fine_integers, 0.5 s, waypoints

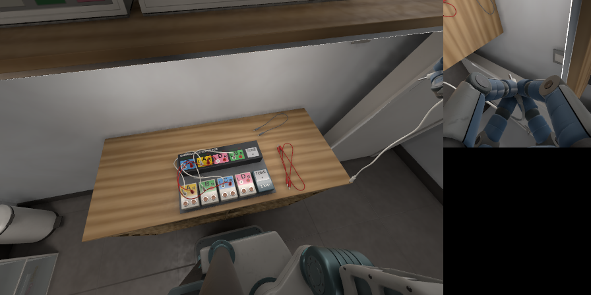R 404 388 536, 36 65 -66, 78 18 60, 5, tips 0 -12 155, 11 0 158, 0 13 157, -12 0 158. Base. Head 78 60. Camera -47 230 694, 10 49 -87, 98 -21 0
40382,38841,53642,-15221,-23753,-12636,519,0,-1154,15535,1102,0,15817,0,1265,15745,-1162,0,15817,0,0,0,13626,10480

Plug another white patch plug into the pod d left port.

41962,38672,55906,-15628,-23130,-12885,38,0,1593,13582,-3419,0,11845,0,-3105,11953,3322,0,11841,4,0,-3,13621,10480
